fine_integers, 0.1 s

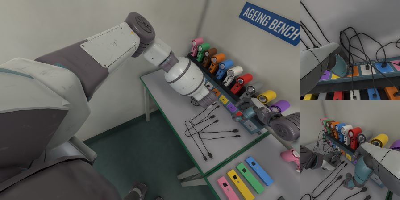R 646 -151 135, 0 50 -86, 100 1 0, 32, tips 24 22 136, 24 94 138, 9 55 93. L 772 -29 52, 97 -18 -18, 21 14 97, 0, tips 22 -48 153, 25 -71 155, 9 -55 78. Base. Camera 108 39 743, 48 31 -82, 54 -84 0
64554,-15073,13508,-19154,-19311,-5190,3227,2377,2196,13637,2372,9448,13811,877,5479,9303,77181,-2914,5203,13074,12930,8654,0,2179,-4809,15281,2535,-7096,15462,896,-5542,7833,0,0,0

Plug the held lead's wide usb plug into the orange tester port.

64542,-15066,13521,-19154,-19313,-5191,3210,2365,2221,13611,2355,9450,13804,879,5508,9277,77508,-3064,5224,13072,12928,8655,0,2320,-6294,14784,2720,-5644,14903,896,-5544,7824,-2,2,0
